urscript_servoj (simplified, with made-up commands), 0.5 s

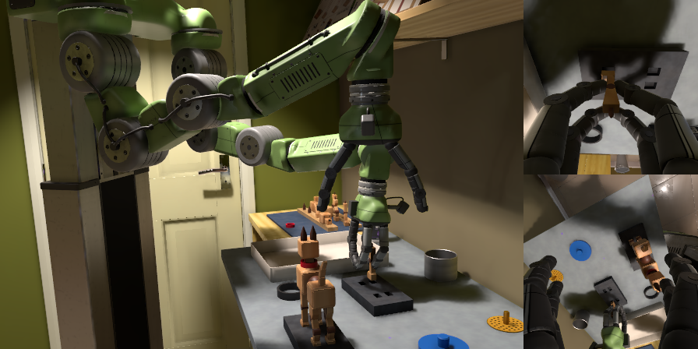R joints 4 23 80 11 119 149 -73, 597 -232 271, 0 0 -100, -99 -14 0, 126, tips 18 -74 147, 18 74 147, -18 74 147, -18 -74 147. L joints -15 8 59 30 141 126 -84, 540 46 73, -9 -8 -99, 57 -82 1, 4, tips 18 10 145, 18 -11 145, -18 -6 146, -18 4 147. Torso joints 670. Base. Camera 710 -972 436, -36 92 -16, 93 36 -5
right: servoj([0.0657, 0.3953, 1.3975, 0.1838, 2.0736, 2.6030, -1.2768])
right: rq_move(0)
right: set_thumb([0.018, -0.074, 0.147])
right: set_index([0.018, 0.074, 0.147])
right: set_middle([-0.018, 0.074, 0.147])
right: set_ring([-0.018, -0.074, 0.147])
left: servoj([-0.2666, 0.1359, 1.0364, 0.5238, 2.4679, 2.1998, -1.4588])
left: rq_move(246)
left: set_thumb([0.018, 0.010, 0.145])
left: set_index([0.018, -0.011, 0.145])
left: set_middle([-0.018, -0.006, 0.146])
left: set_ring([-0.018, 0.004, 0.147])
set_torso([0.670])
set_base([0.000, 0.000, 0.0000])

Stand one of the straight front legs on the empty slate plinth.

left: servoj([-0.2607, 0.1546, 1.0139, 0.5124, 2.4796, 2.1888, -1.4670])
left: rq_move(255)
left: set_thumb([0.018, -0.001, 0.140])
left: set_index([0.018, 0.003, 0.139])
left: set_middle([-0.018, 0.015, 0.136])
left: set_ring([-0.018, -0.017, 0.135])
set_base([0.000, 0.000, -0.0002])
